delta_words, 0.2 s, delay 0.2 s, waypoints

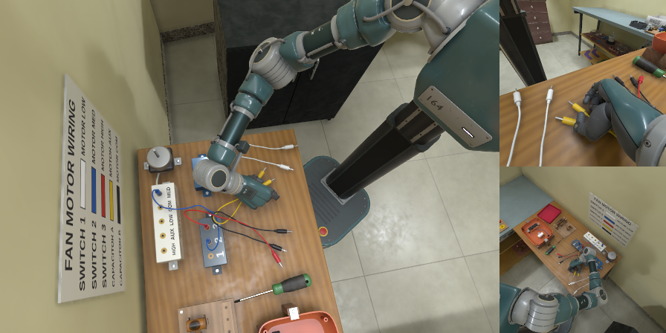R 99 862 243, 33 86 40, 77 0 -64, 9, tips 18 30 106, 17 65 108, 6 43 74, -10 40 66, -22 39 60. Base. Camera 865, 5 94 33, 100 -6 0

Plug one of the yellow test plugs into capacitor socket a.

R right 12 down 2 near 19 tipaway 0 open 1t498499501i500500500m500500500r500501499l500500500 B500500500
